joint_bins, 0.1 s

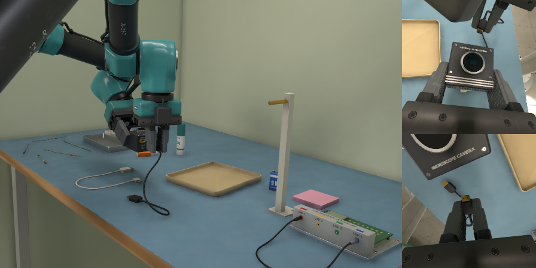R joints -19 50 88 -24 52 -16, 686 -70 920, 0 0 -100, 79 -62 0, 14. L joints -8 69 42 33 90 69, 751 27 917, -36 -74 -57, -90 44 -1, 60. Camera -148 -612 1173, 87 45 -22, 47 -88 4

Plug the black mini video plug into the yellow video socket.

128 127 128 128 128 117 1 127 127 131 128 125 128 135
